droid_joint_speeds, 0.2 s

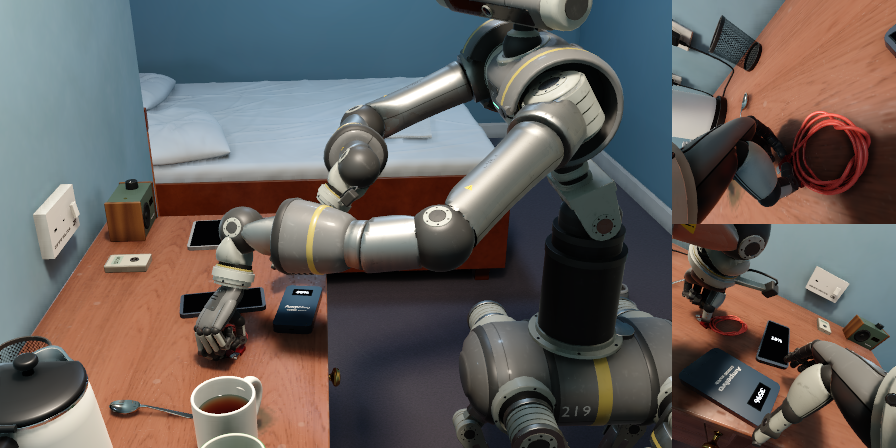R joints 93 0 -85 93 28 -88 104, 610 187 64, 4 27 -96, 99 -15 0, 81, tips 13 -10 103, 18 89 104, 3 90 105, -11 90 102, -24 88 86. L joints 84 44 -62 73 -142 87 -124, 724 377 3, -31 11 -95, -78 -60 19, 2, tips 14 -28 90, 15 -47 92, 5 -37 59, -8 -34 53, -18 -33 48. Torso joints 163. Camera 561 1329 653, -1 -91 -41, -100 2 -2

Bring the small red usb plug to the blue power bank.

[0.00, 0.00, 0.00, 0.00, 0.00, 0.00, 0.00, 0.00, 0.000, 0.000, 0.000, 0.000, 0.000, 0.000, 0.000, 0.000, 0.000, 0.000, 0.000, 0.000, 0.000, 0.000, 0.000, 0.00, 0.00, 0.00, 0.00, 0.00, 0.00, 0.00, 1.00, 0.001, -0.016, -0.010, 0.002, 0.016, -0.009, 0.000, 0.000, 0.000, 0.000, 0.000, -0.005, 0.000, 0.000, 0.000, 0.000]
